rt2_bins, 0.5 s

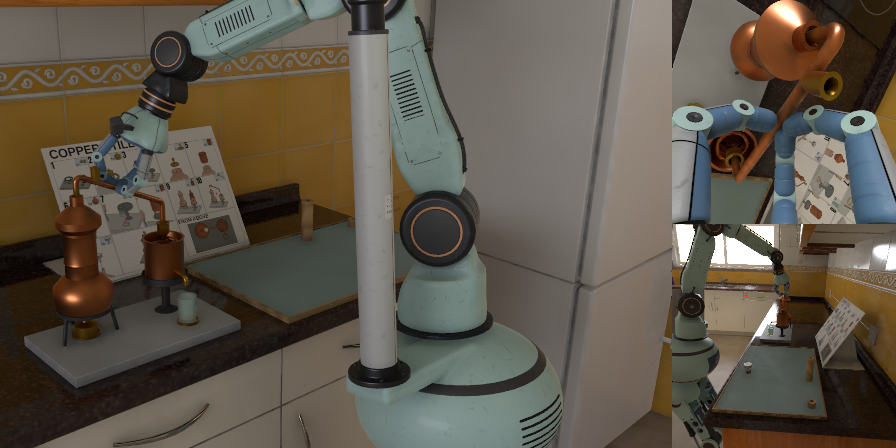R 434 322 263, 23 40 -89, 97 -10 21, 4, tips 0 -16 132, 6 4 133, -6 5 132. Base. Camera -725 958 630, 67 -68 -31, -70 -71 3

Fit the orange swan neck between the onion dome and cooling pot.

0 128 128 123 128 128 128 255 128 128 128 128 128 128 128 128 128 128 128 128
